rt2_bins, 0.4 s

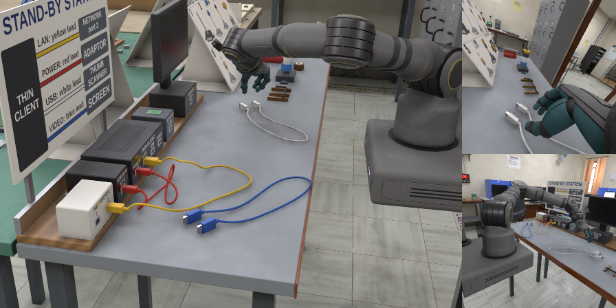R 472 -192 80, 27 -37 -89, -68 -73 9, 24, tips 13 21 105, 17 57 105, 3 57 105. Base. Camera 301 1201 552, 14 -89 -43, -99 -16 2

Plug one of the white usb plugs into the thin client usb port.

0 131 118 112 123 122 117 180 128 128 128 128 128 128 128 128 128 128 128 128
